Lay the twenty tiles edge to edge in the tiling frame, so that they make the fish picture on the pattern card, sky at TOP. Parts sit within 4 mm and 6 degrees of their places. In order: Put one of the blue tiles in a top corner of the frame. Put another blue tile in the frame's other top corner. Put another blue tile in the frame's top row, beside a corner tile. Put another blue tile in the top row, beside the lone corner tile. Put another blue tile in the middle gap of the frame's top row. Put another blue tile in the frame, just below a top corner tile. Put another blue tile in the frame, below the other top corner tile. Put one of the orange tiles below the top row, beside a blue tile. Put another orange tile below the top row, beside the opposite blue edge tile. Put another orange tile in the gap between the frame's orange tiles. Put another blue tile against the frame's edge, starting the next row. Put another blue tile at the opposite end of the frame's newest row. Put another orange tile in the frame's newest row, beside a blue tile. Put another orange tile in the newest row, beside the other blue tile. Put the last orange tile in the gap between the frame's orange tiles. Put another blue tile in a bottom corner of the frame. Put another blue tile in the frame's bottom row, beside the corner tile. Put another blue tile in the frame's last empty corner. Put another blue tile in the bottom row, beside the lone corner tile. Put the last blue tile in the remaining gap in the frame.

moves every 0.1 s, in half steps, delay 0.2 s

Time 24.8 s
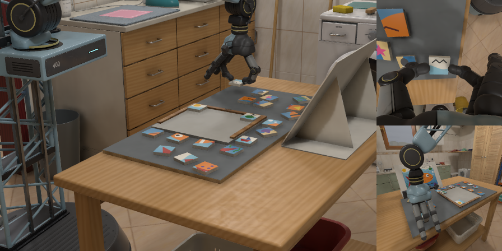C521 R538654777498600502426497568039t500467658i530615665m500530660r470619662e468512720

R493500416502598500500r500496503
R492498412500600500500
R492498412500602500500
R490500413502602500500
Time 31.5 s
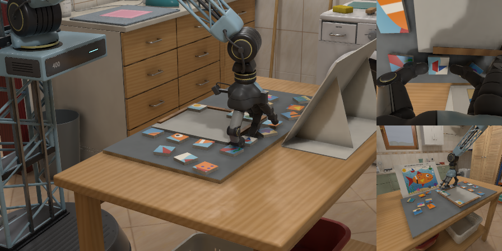C521 R536663655503600506553493585047t500464658i530625657m500534660r470624657e448520672

Rt500502500m500497500
Rt500504500m500496500
Rm500495500
Rm500495500
Rm500498499
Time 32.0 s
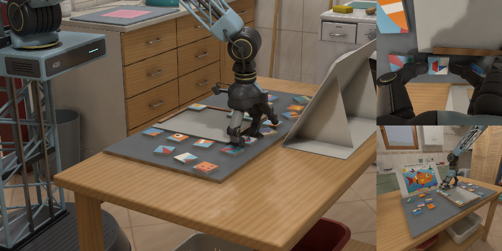C521 R536663655503600506553493585042t500466658i530625657m500531660r470624657e448520672

Rt500503499i500497502m500499499r500496504
Ri500496503r500494505
Ri500496503r500494505
R500498500i500499500m500497499
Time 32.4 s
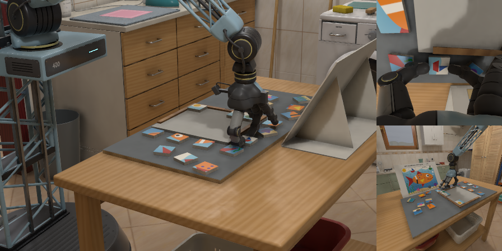C521 R536663655503600506553493585040t500467658i530620661m500530660r470622660e448520672

R500492498r500496503
R500484498i500501499r500496503
R500476500
R497470506
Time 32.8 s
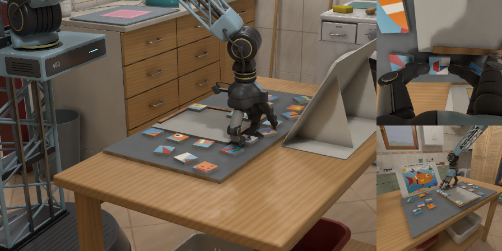C521 R536661655504600506553493584040t500467658i530614666m500530660r470616664e447519672

R492466517
R485470538498500500500
R475484566m500497499r500498501
R466494589
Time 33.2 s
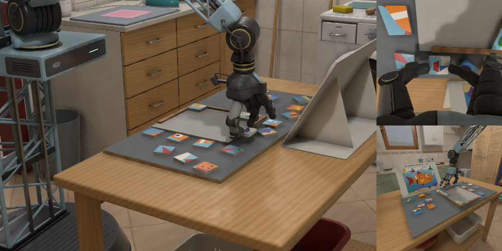C521 R534655659504600506553493585040t500467658i530614666m500530660r470615665e445513676

R458498605500502502500
R455498613
R455498615498502500500
R455498613
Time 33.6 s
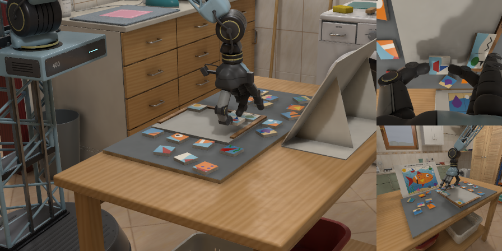C521 R525654683503600505554494584040t500467658i530614666m500530660r470613666e443503686

R455498613500500502500
R456498607
R463500598500500502500
R470504577
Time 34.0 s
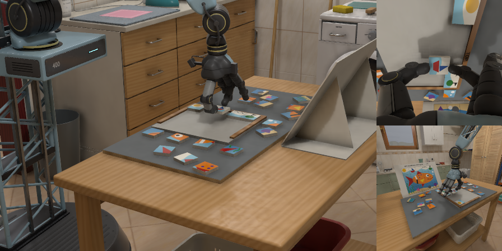C521 R517654704503600504554495584040t500467658i530614666m500530660r470613666e443494700

R480510549500500502500
R489514526
R495512509
R498506502
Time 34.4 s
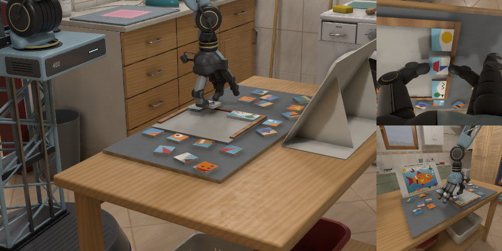C521 R512656717502600504555496584040t500467658i530614666m500530660r470613666e444492707

hold
hold
hold
hold
hold
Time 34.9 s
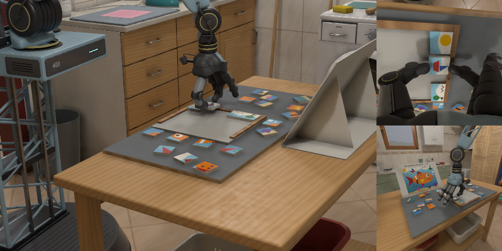C521 R512657717502600504554495584040t500467658i530614666m500530660r470613666e445493707

R500508498502500498500
R500516498504500497500
R500516500
R500510502
R499506504
R497504505
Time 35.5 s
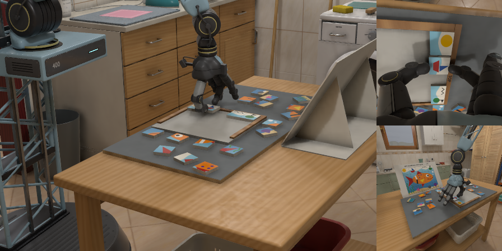C521 R512660717503600506554494584040t500467658i530614666m500530660r470613666e446495705

hold
hold
hold
Rt500501500i500502498m500499500
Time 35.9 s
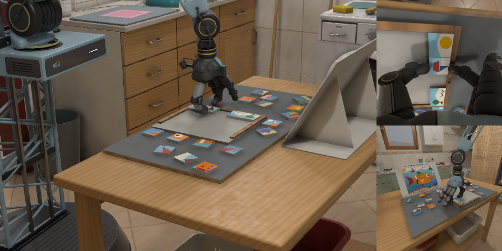C521 R512660717503600506554494584040t500467658i530614666m500530660r470613666e446495705

R500498502t500499500i500501500m500499500
R500494502m500501500
R500490500t500499500
R500482500t500499500i500501500m500502500
R500476498t500497500i500503498m500504500r500504497
R496476486500494500500i500507495m500503500r500508494
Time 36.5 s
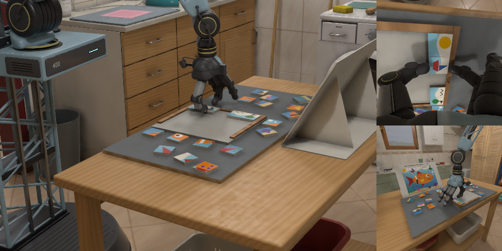C521 R512659718503600506554494584041t500466658i530614666m500531660r470613666e445494706

R494482471500488500500i500507494r500509493
R490490443500478500500r500507494
R485496417500470500500i500505496r500505496
R480500396500460500500i500505496
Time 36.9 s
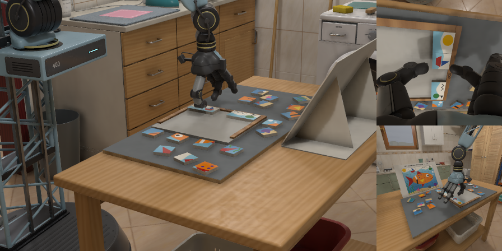C521 R510654711503600505546494588047t500464658i530619662m500534660r470621659e440492701

R476502384498456500500i500505496
R477500378498454500500
R477500378498454500500i500502498
R475502378498454500500
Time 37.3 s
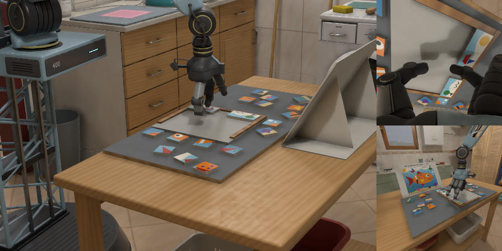C521 R506654690501600505520495598047t500464658i530623658m500534660r470624657e432496684

R477502378498452500500
R477500378498452500500
R477500378498454500500
R475500378498454498500
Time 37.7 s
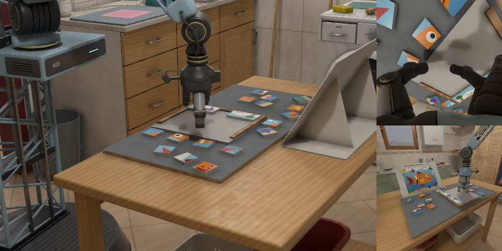C521 R501654664499600504484496599047t500464658i530625657m500534660r470624657e422502668

R478502382498454498500
R479510392498460498500
R481518408498466498500
R487524435498474498500
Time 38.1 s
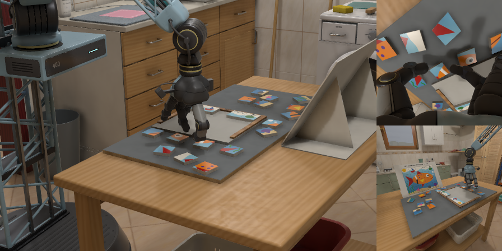C521 R495655635499600503449497586047t500464658i530625657m500534660r470624657e412510655

R493524461498484498500
R498518484
R499510496
R500504500498500500500
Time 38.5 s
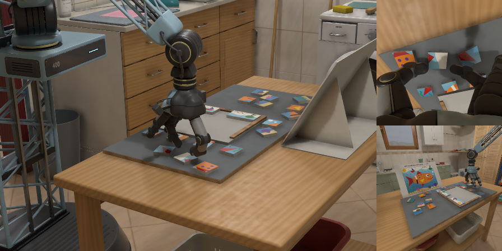C521 R493659625499600502437498578047t500464658i530625657m500534660r470624657e409516649

hold
hold
hold
R500510500
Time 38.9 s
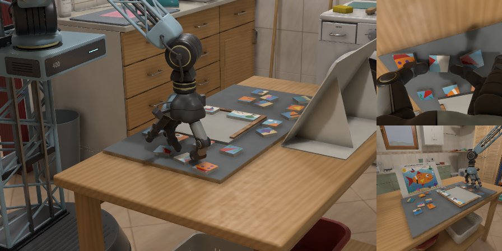C521 R493660625499600501437498578047t500464658i530625657m500534660r470624657e410516649

R498520500
R498516500
hold
hold
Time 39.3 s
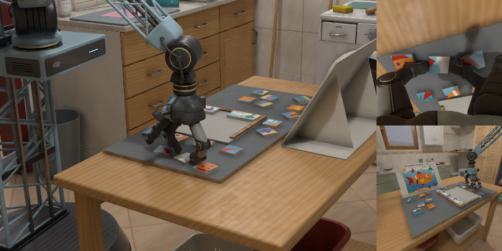C521 R493663625499600501437498578047t500464658i530625657m500534660r470624657e411517648

hold
Rt500501500m500498500
Rt500504500m500495500
Rm500495500
Rm500495500
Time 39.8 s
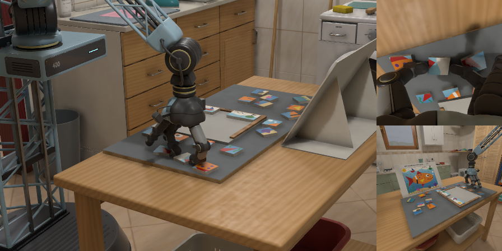C521 R493663625499600501437498578042t500465658i530625657m500531660r470624657e411517649

Rm500499500
Rt500502500i500497502m500497499r500498502
Rt500502499i500495505r500494505
R500496500t500503499i500493506r500493506
R500488500i500494505r500494505
R500480500r500495504
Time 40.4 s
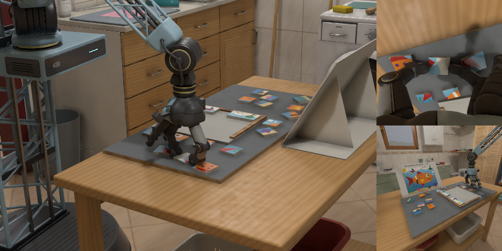C521 R493663625499600501437498578040t500467658i530622660m500530660r470621660e411517649

R500472502i500497502
R506468511500506500500i500497502
R510466527500512500500
R517476552500522502500r500498501
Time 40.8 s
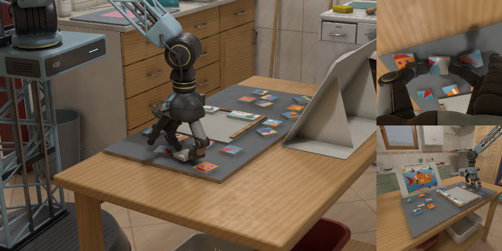C521 R493658625499600501438499578039t500467658i530616664m500530660r470616665e409514651

R524488575500530502500
R533498596502538502500
R537498606502544500500
R537498612500548500500
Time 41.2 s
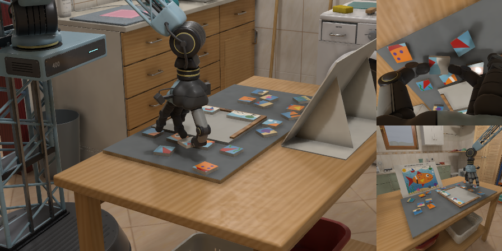C521 R498654638499600502453498589039t500467658i530614665m500530660r470613666e416508659

R537498612500548502500
R538498614502546502500
R536500614502546500500
R535498612502548500500
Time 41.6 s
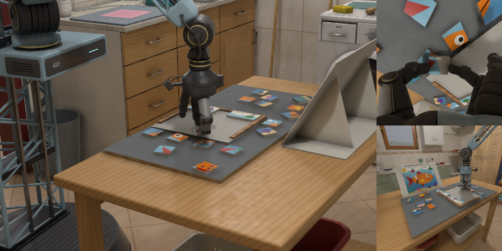C521 R506654662499600503488497599039t500467658i530614665m500530660r470613666e428502673

R538498614502546500500
R537498612500546500500
R537500610500546500500
R534500600502542500500
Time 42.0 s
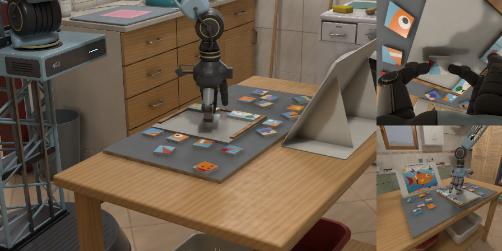C521 R514654687501600503523496597039t500467658i530614665m500530660r470613666e439498689

R528500585502536500500
R518506560500524500500
R513512537500514500500
R506512515
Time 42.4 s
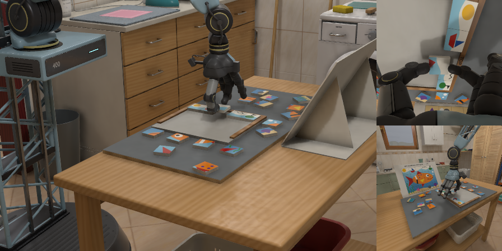C521 R521655708502600503552496585039t500467658i530614665m500530660r470613666e446497702

R501508504
hold
hold
hold
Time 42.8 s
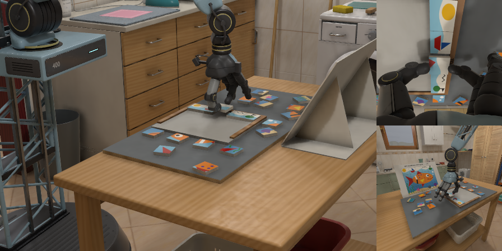C521 R522657710502600504554496584039t500467658i530614665m500530660r470613666e448498703

R500500500
hold
R500500500500502500500
hold
hold
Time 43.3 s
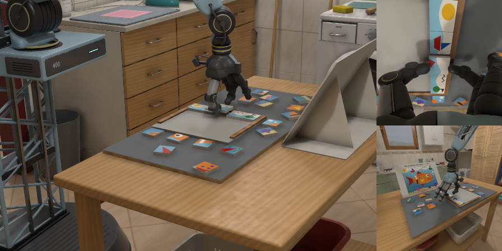C521 R522657710502600504555496584039t500467658i530614665m500530660r470613666e448498703

R500508498
R498516498
R500516500
R500510502
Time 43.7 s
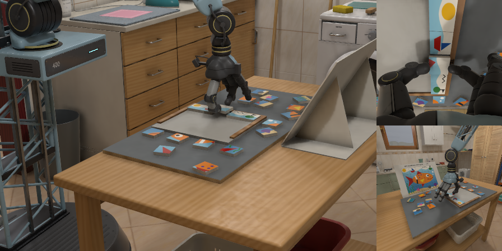C521 R522659710502600504555496584039t500467658i530614665m500530660r470613666e449499703

R502506502
R503504504
hold
hold
